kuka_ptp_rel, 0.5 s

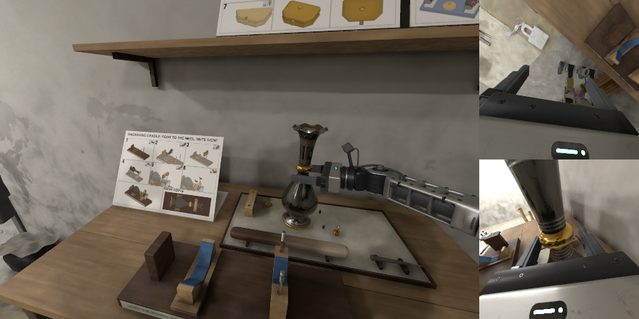R joints 71 59 -78 65 -9 45 -94, 628 -299 190, 63 77 -12, 77 -63 0, 72. L joints 148 57 -123 102 -59 101 -141, 381 300 308, 0 0 -100, 0 -100 0, 110. Torso joints 394. Base. Camera 131 -17 463, 90 -17 -39, -19 -98 0

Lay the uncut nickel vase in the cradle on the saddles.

R: PTP_REL {A1 0.14, A2 -0.13, A3 -0.01, A4 -0.12, A5 -0.15, A6 0.03, A7 0.11}
R: GRIP(27.6)
L: PTP_REL {A1 -0.03, A2 0.01, A3 -0.01, A4 -0.05, A5 -0.02, A6 -0.01, A7 -0.05}
